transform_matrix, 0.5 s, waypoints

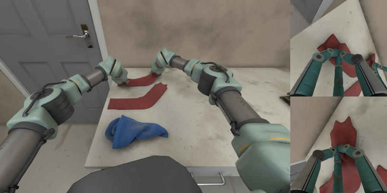R 816 -280 823, 68 -3 -73, -73 5 -68, 0, tips 0 -6 147, 8 1 147, -7 1 147. L 768 -60 824, 62 -21 -75, 71 -25 66, 0, tips 0 4 148, 7 -3 146, -6 -4 148. Base. Head -15 42. Camera 108 -23 1271, 71 -19 -67, -26 -97 0
right matrix: -0.058 -0.732 0.679 0.816 -0.998 0.047 -0.034 -0.280 -0.007 -0.680 -0.733 0.823; gripper: 0.000; thumb: 0.000 -0.006 0.147; index: 0.008 0.001 0.147; middle: -0.007 0.001 0.147
left matrix: 0.327 0.712 0.622 0.768 0.945 -0.248 -0.213 -0.060 0.002 0.657 -0.754 0.824; gripper: 0.000; thumb: 0.000 0.004 0.148; index: 0.007 -0.003 0.146; middle: -0.006 -0.004 0.148
base: 0.000 0.000 0.000
head: -0.262 0.733

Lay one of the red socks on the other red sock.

right matrix: -0.057 -0.732 0.679 0.814 -0.998 0.046 -0.033 -0.280 -0.007 -0.679 -0.734 0.834; gripper: 0.042; thumb: 0.000 0.024 0.126; index: -0.027 -0.015 0.116; middle: 0.028 -0.016 0.115
left matrix: 0.334 0.718 0.611 0.766 0.943 -0.256 -0.214 -0.059 0.003 0.647 -0.762 0.834; gripper: 0.043; thumb: 0.000 -0.026 0.126; index: -0.025 0.015 0.117; middle: 0.028 0.017 0.115
base: 0.000 -0.001 0.000
